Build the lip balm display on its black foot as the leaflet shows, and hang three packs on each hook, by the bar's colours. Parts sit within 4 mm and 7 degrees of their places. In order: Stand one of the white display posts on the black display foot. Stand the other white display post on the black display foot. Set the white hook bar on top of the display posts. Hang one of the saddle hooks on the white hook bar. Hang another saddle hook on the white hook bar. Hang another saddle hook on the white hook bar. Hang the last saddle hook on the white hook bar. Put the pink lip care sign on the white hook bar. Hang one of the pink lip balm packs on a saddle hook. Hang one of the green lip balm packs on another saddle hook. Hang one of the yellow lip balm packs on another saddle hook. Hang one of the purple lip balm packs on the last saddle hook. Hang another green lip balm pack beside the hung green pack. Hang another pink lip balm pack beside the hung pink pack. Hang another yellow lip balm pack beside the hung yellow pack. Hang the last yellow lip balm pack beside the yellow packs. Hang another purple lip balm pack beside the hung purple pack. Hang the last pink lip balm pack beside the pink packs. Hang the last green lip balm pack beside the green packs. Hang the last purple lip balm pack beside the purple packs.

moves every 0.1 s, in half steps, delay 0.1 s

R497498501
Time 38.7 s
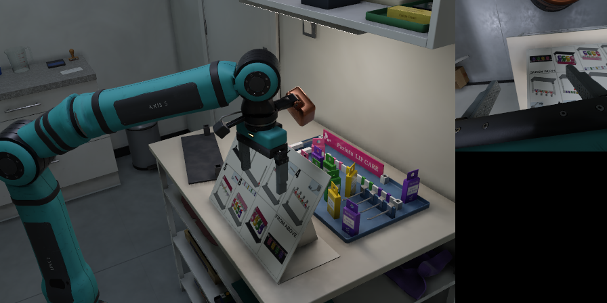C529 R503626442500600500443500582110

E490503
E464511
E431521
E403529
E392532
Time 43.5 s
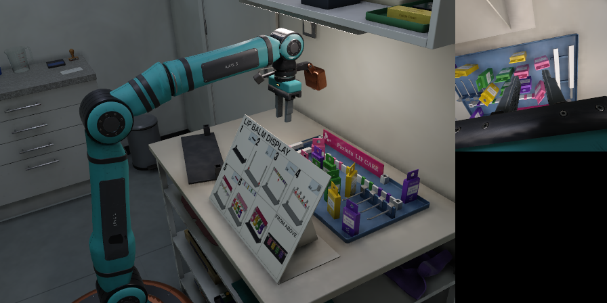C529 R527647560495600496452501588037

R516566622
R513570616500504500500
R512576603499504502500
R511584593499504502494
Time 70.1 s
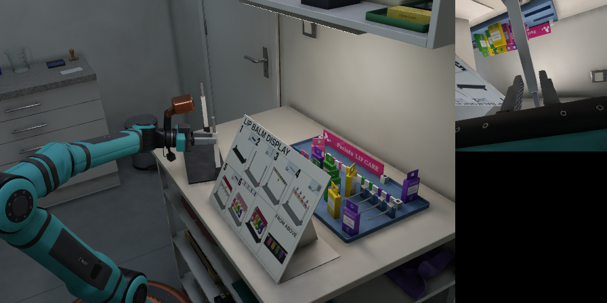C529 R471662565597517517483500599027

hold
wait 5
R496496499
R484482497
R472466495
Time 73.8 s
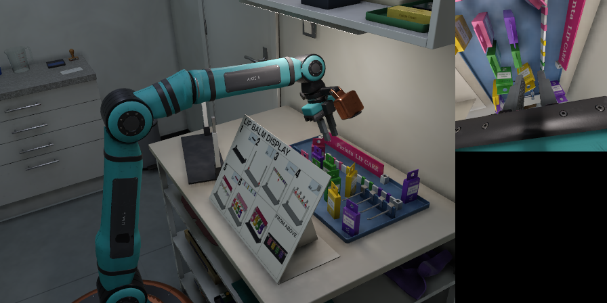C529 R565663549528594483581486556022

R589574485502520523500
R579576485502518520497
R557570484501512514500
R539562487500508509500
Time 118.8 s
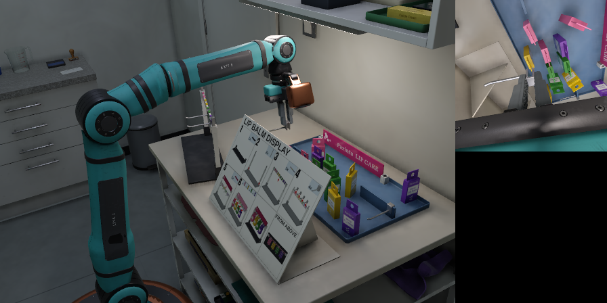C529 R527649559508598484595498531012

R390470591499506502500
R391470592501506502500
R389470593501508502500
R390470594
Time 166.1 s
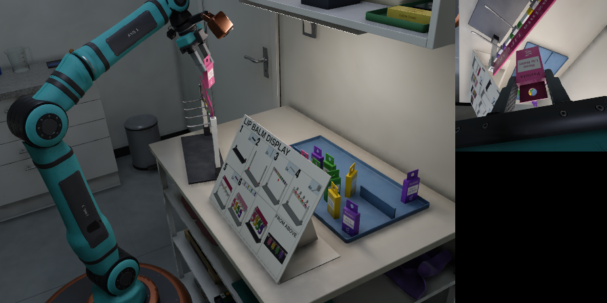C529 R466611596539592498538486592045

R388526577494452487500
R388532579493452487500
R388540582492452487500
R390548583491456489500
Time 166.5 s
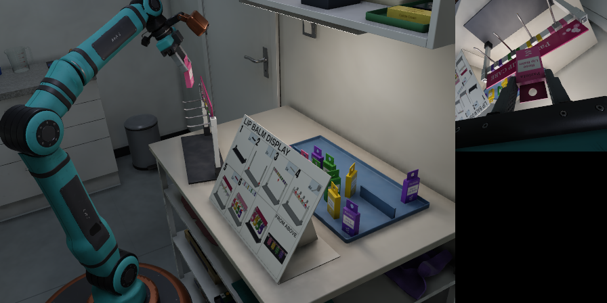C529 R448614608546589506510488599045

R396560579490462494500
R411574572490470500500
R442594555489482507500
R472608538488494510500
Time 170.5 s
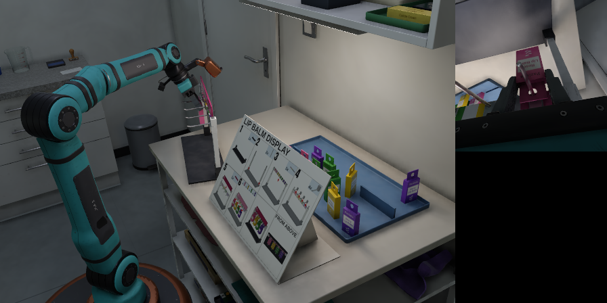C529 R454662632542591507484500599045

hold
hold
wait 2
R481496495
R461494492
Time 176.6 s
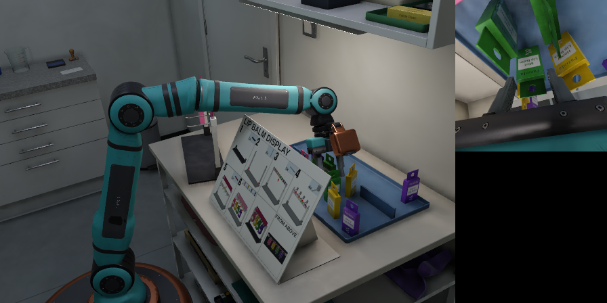C529 R559683522511591459596500527053

hold
hold
hold
R498496501501498498491
hold
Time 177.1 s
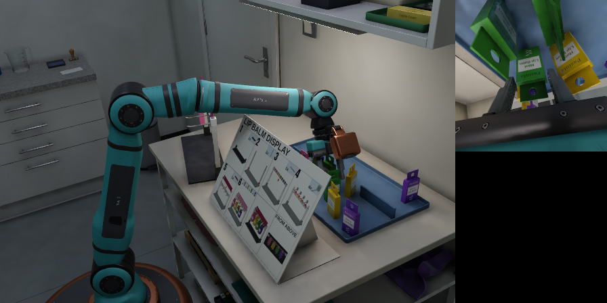C529 R559684521511591459596500527053

hold
hold
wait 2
R498474501
R498450501
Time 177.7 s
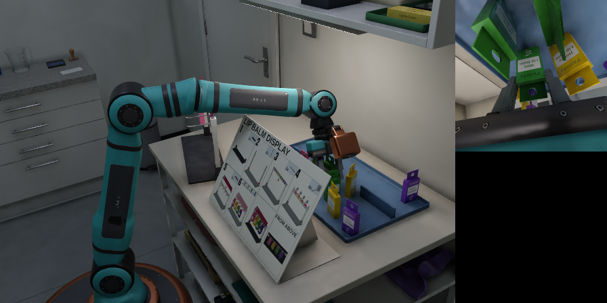C529 R559684521512591459596500527045

R498424501
R494412500
R482410505500492500500
R464412508502484499500
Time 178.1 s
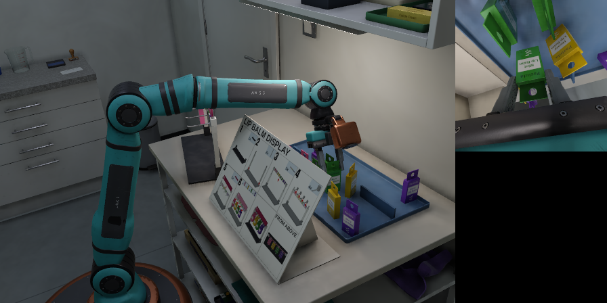C529 R559674522512591459596500527045

R443408517505474497500
R428400521508466496500
R419394523508460495500
R413390526509458495500
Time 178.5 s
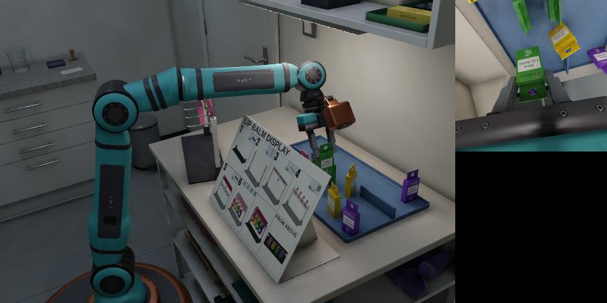C529 R552659524518591463592498539045

R411388527510456494500
R407388529510456494500
R406388529511454495500
R406388531509454495500
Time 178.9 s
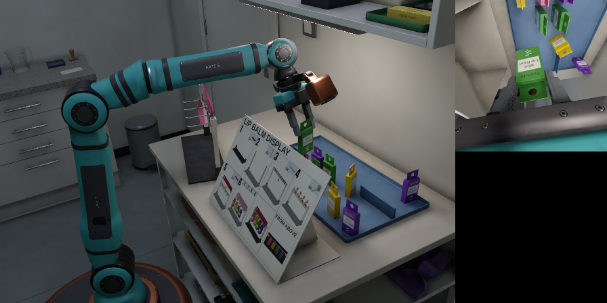C529 R537641528528592474579493561045

R403390532510454495500
R399394535509454494500
R391404539507454496500
R384416542505454496500
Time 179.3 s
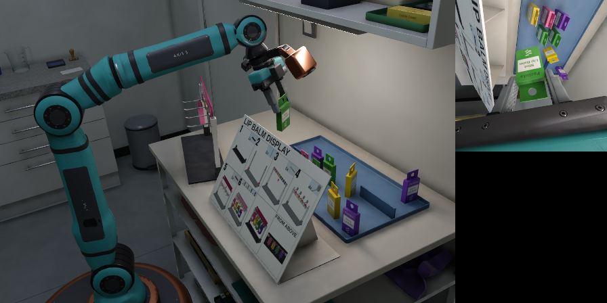C529 R522623533536592488560487579045

R377434549502456496500
R370450554501458497500
R367470561498460496500
R366488563495462498500
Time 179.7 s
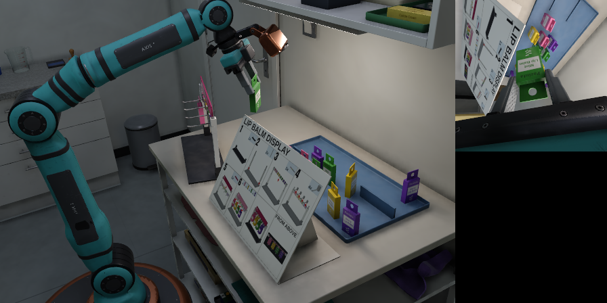C529 R502611541540592499537485592045

R368508565493464498500
R369520567491468498500
R372528569490470500500
R371534568490472500500
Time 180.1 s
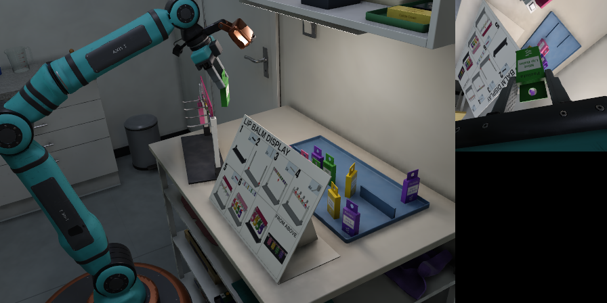C529 R480610552541591504516488598045

R377540567490472499500
R381544568490474499500
R389552570490476500500
R396562572492476500500
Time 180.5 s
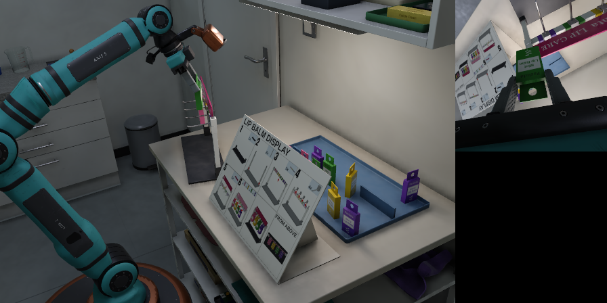C529 R459617564542591505500495600045

R407578575494480500500
R421592575496482500500
R442608575496488500500
R465620572498492502500
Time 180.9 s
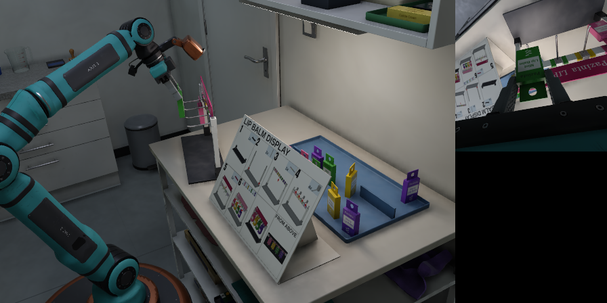C529 R443628576542591506488500599045

R482624566
R493622560502498500500
R498606548
R500586535
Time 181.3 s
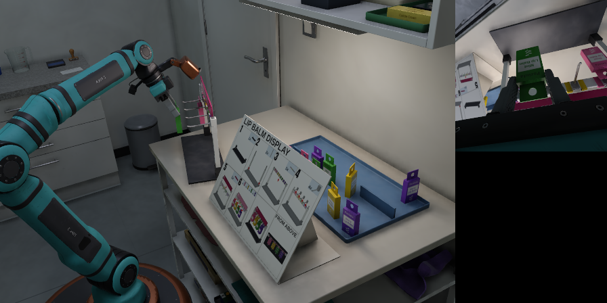C529 R439648587542591506484501599045

R501554520
R501526508
hold
hold
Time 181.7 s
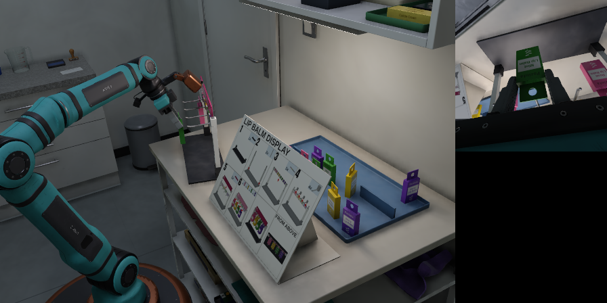C529 R439660592542591507484500599045

hold
hold
hold
R500498498
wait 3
R514498500
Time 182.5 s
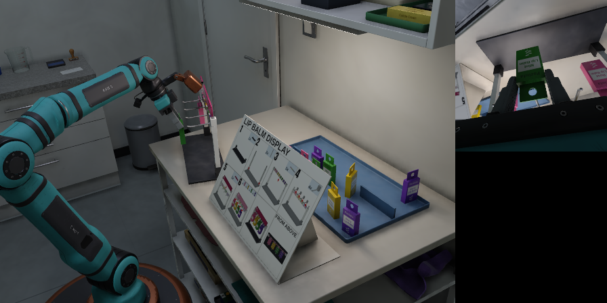C529 R439660592542591507484500599045

R530498501
R552500507
R563504508
R571502512
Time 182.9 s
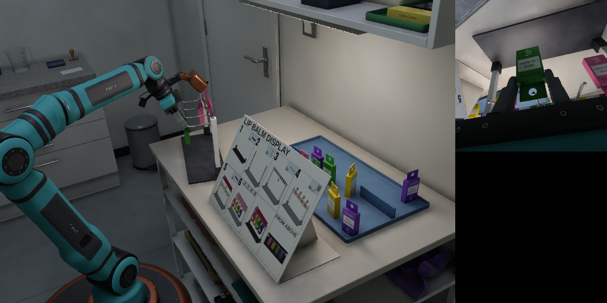C529 R445660592542591507484500599045

R573500512
R565500511
R556500507
R534500504
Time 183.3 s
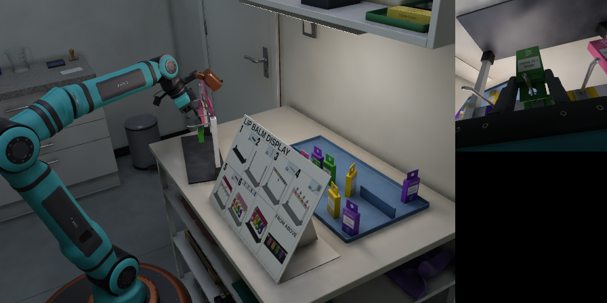C529 R457661594541591507484500599045

R516498501
hold
hold
R498498500500500500508
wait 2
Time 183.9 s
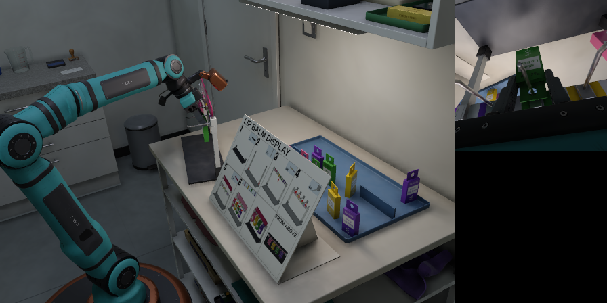C529 R460661595542591507484500599045

hold
hold
hold
hold
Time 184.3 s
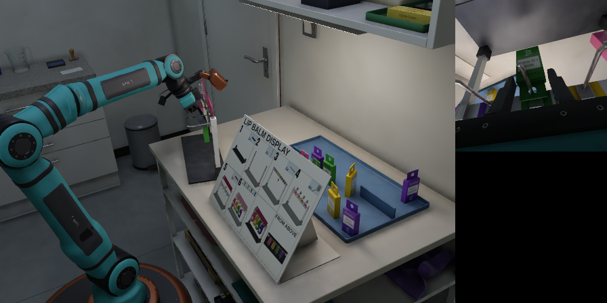C529 R460661595542591507484500599053

hold
R481498495
R463496492
R456486487
R462468484
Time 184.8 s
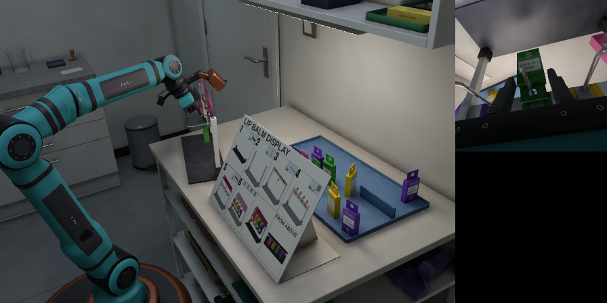C529 R458661594542591507484500599053

R480434476
R493402470
R506380463498502502500
R519372457496504501500
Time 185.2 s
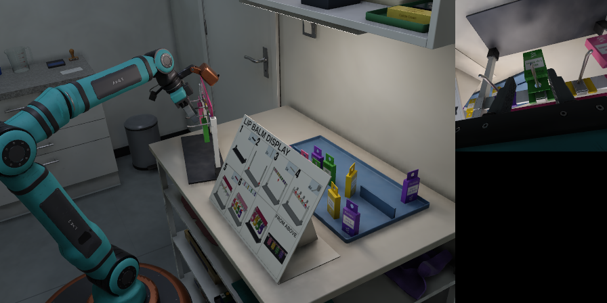C529 R453653591542591507484500599053

R543382446494506501500
R568398440492508501500
R593422433490512502500
R609444430488514502500
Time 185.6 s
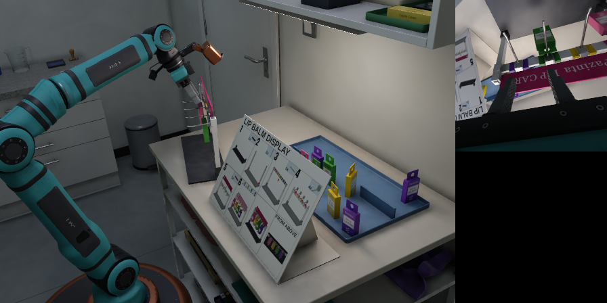C529 R459633583541591503486502599053

R617466430488516503500
R624482430488518501500
R626496430488520501500
R628506431490520499500
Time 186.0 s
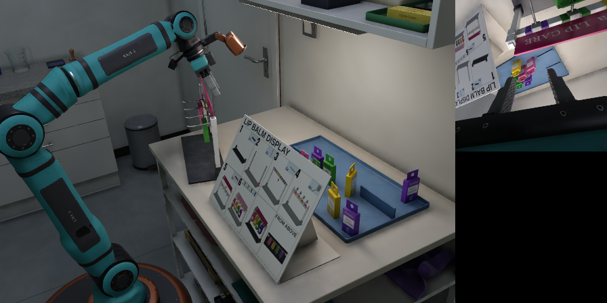C529 R478625572539592494494508599053

R628516433492522500500
R628522436494524498500
R628530440496526498500
R626538441500528496500
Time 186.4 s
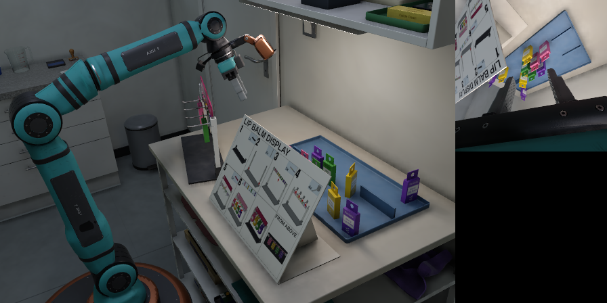C529 R499627561537592486507513599053

R625546445502528496500
R623552446503530493500
R623556448505530493500
R622560449504530493500
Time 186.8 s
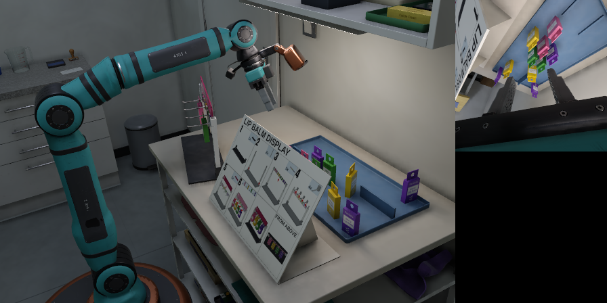C529 R520634552536591480523512597053

R619560450506530492500
R618562450506530492500
R614562450506530493500
R608562453506528493500
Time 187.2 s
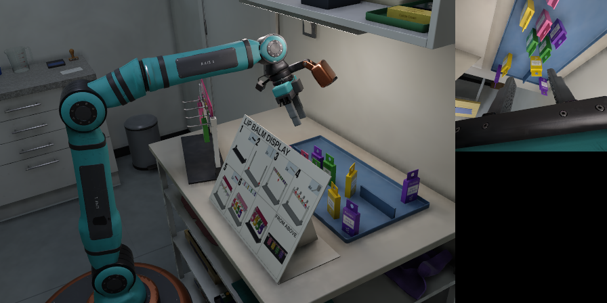C529 R541644543535591478540507591053

R602566455505526493500
R594568459504522495500
R586572461504520495500
R575572464502516496500
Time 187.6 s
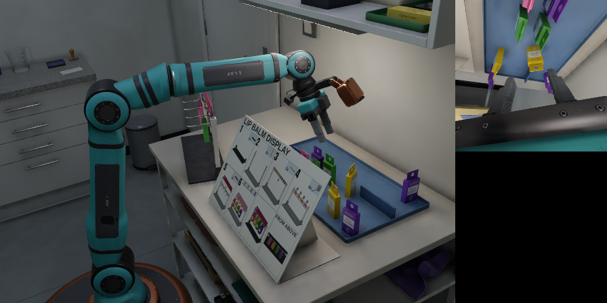C529 R559655536534591475554503584053

R556570472502512496500
R538560481
R519538489
hold
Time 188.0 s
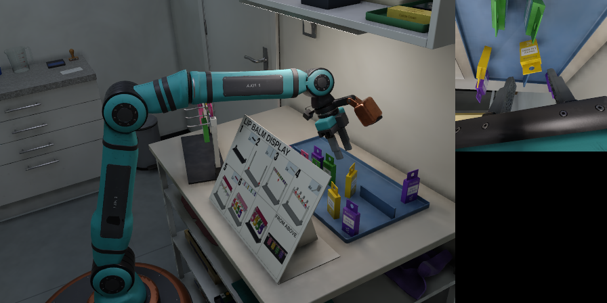C529 R570668530533591474560501580053

hold
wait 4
R496496501
R495496504
hold
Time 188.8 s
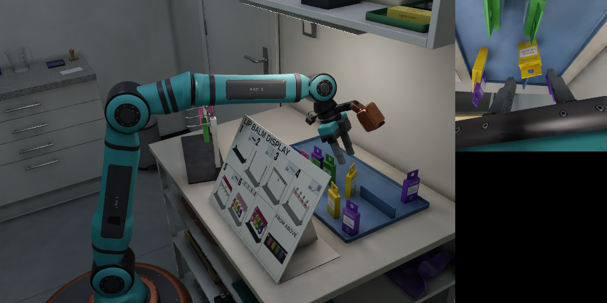C529 R571670530534590474560500580053

hold
hold
hold
R501514494
R506532491
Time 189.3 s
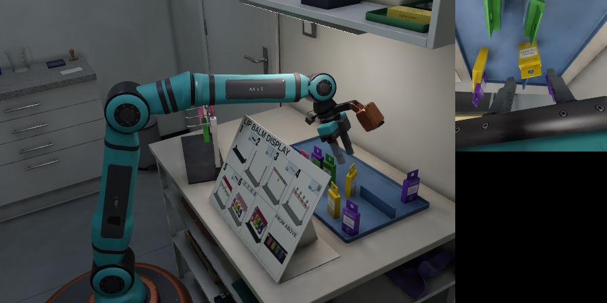C529 R571670530534590474560500580053

R512550486
R515558486
R513556488
R512548489
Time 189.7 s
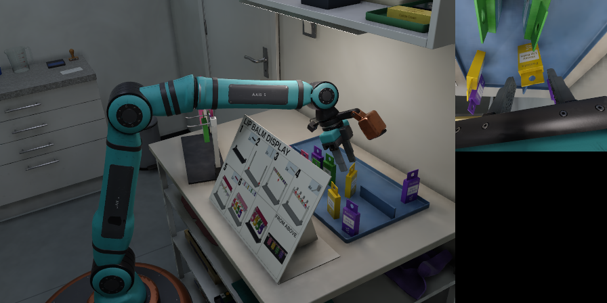C529 R573677528534591474560500580053

R505530494
hold
hold
hold
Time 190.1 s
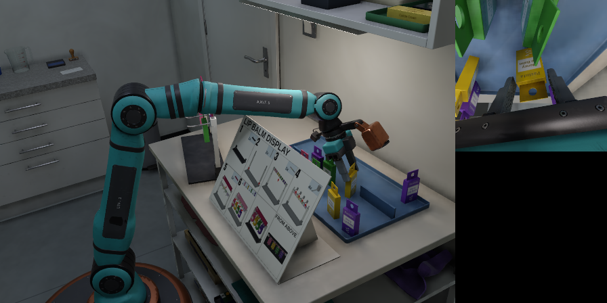C529 R575684527534591474560500580053

R497496500500500500490
hold
hold
hold
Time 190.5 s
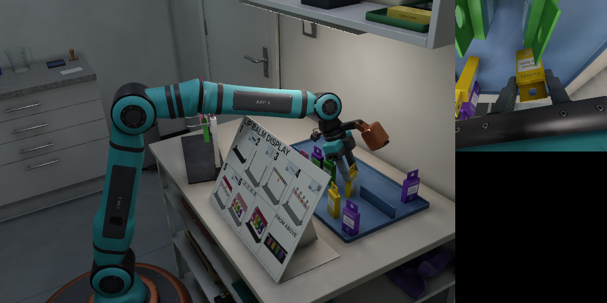C529 R575684527534591474560500580045

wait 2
R498474501
R498450501
R498416501
R497396500
R496386501
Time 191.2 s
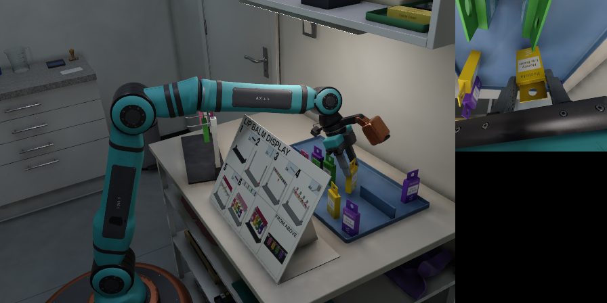C529 R575678527534591474560500580045

R490390503
R468398514500498500500
R443406528500494500500
R418412541500490500500
